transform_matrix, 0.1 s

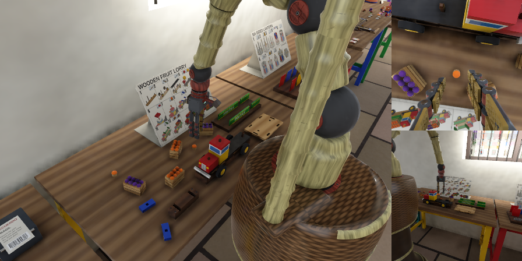R 545 1 112, -1 0 -100, -47 88 1, 44. Base. Camera -237 570 871, 64 -46 -62, -55 -83 4
matrix: -0.880 -0.474 -0.010 0.545 -0.474 0.880 0.002 0.001 0.008 0.007 -1.000 0.112; gripper: 0.044
base: 0.000 0.000 0.000

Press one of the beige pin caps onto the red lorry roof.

matrix: -0.869 -0.494 0.005 0.555 -0.494 0.869 0.004 0.003 -0.007 0.001 -1.000 0.075
